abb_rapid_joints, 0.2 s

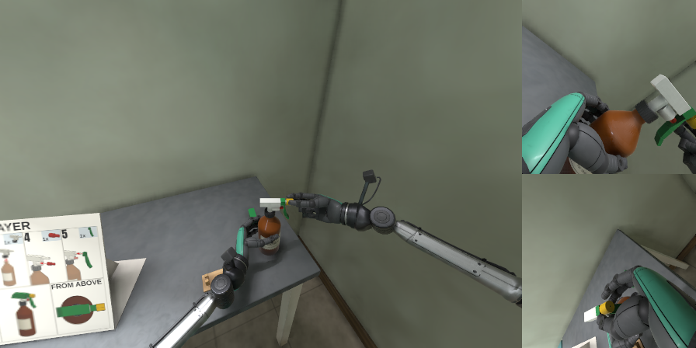R joints 39 57 -56 106 113 -21 61, 495 -58 1083, -2 100 1, 86 3 -50, 23, tips 15 28 124, 24 65 125, 6 65 125, -10 41 66, -21 40 59. L joints -1 20 -35 102 108 19 -6, 489 12 968, 57 -82 -8, -82 -57 0, 66, tips 15 -5 125, 21 -85 125, 4 -86 125, -13 -86 122, -27 -82 109. Torso joints 368. Base. Camera 100 6 1444, 82 6 -56, 7 -100 0
T_ROB_R: MoveAbsJ [39.2,56.8,-55.7,105.9,113.0,-20.6,61.0], vmax, fine, tool0;
T_ROB_R: g_MoveTo 22.6;
T_ROB_R: Set_thumb [15.0,27.9,124.3];
T_ROB_R: Set_index [23.8,65.5,125.0];
T_ROB_R: Set_middle [6.5,65.3,125.2];
T_ROB_R: Set_ring [-9.6,40.7,65.9];
T_ROB_R: Set_little [-21.1,39.5,59.1];
T_ROB_L: MoveAbsJ [-1.5,19.7,-35.5,101.7,108.2,19.3,-5.7], vmax, fine, tool0;
T_ROB_L: g_MoveTo 65.7;
T_ROB_L: Set_thumb [14.8,-4.7,124.7];
T_ROB_L: Set_index [21.0,-85.2,125.3];
T_ROB_L: Set_middle [4.5,-85.6,125.2];
T_ROB_L: Set_ring [-12.7,-85.6,121.6];
T_ROB_L: Set_little [-27.4,-81.9,108.6];
Set_torso [367.6];
Set_base [0.0,0.0,0.0];

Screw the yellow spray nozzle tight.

T_ROB_R: MoveAbsJ [19.5,44.9,-34.6,102.4,123.0,-23.0,22.2], vmax, fine, tool0;
T_ROB_R: g_MoveTo 22.1;
T_ROB_R: Set_thumb [14.3,28.1,124.3];
T_ROB_R: Set_middle [6.4,65.0,125.1];
T_ROB_R: Set_ring [-9.7,40.7,65.3];
T_ROB_R: Set_little [-21.8,39.6,59.0];
T_ROB_L: MoveAbsJ [-1.5,19.7,-35.5,101.7,108.2,19.4,-5.7], vmax, fine, tool0;
T_ROB_L: g_MoveTo 51.3;
T_ROB_L: Set_thumb [15.7,-44.8,117.7];
T_ROB_L: Set_index [20.5,-62.5,122.3];
T_ROB_L: Set_middle [4.0,-74.0,123.1];
T_ROB_L: Set_ring [-12.3,-79.5,120.8];
T_ROB_L: Set_little [-27.4,-81.6,108.6];
Set_base [-0.1,-0.2,0.0];
